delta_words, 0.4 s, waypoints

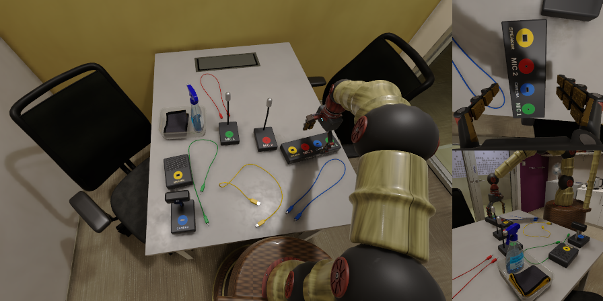R 390 781 536, 1 100 0, -28 1 96, 122. Base. Head 3 58. Camera 859, 0 85 53, 100 0 0

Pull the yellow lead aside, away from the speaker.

R left 125 down 4 near 38 cw 5 close 40 B500500500 E499500
